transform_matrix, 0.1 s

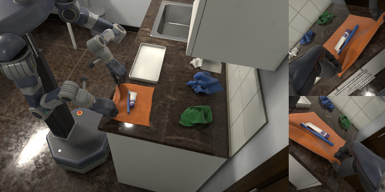R 406 -176 949, 13 4 -99, 96 25 14, 1, tips 16 42 122, 23 59 125, 6 58 124, -10 43 56, -22 41 51. L 384 27 950, 0 0 -100, -99 17 0, 0, tips 14 -39 126, 21 -51 126, 4 -50 126, -13 -47 122, -28 -49 109. Base. Camera 658 -655 1761, -11 61 -79, 97 23 3
right matrix: -0.253 0.959 0.132 0.406 0.968 0.250 0.039 -0.176 0.004 0.137 -0.991 0.949; gripper: 0.001; thumb: 0.016 0.042 0.122; index: 0.023 0.059 0.125; middle: 0.006 0.058 0.124; ring: -0.010 0.043 0.056; little: -0.022 0.041 0.051
left matrix: -0.169 -0.986 -0.004 0.384 -0.986 0.169 -0.003 0.027 0.003 0.004 -1.000 0.950; gripper: 0.000; thumb: 0.014 -0.039 0.126; index: 0.021 -0.051 0.126; middle: 0.004 -0.050 0.126; ring: -0.013 -0.047 0.122; little: -0.028 -0.049 0.109
base: 0.000 0.000 0.000

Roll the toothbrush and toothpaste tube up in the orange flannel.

right matrix: -0.253 0.958 0.132 0.401 0.968 0.250 0.038 -0.177 0.004 0.137 -0.991 0.948; gripper: 0.000; thumb: 0.016 0.052 0.118; index: 0.022 0.051 0.122; middle: 0.006 0.054 0.122; ring: -0.011 0.043 0.056; little: -0.021 0.041 0.052
left matrix: -0.169 -0.986 -0.004 0.372 -0.986 0.169 -0.001 0.025 0.002 0.004 -1.000 0.949; thumb: 0.017 -0.062 0.117; index: 0.019 -0.038 0.121; middle: 0.005 -0.044 0.123
